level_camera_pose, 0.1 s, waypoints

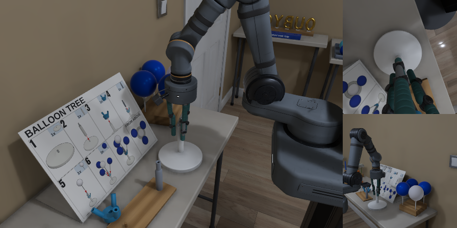R 26 548 753, 0 100 0, 98 0 -20, 31. Base. Camera 1440, 0 53 85, 100 1 0
R507637438500600500598500480031 B500500500

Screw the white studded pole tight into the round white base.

R507637438500600500580500560031
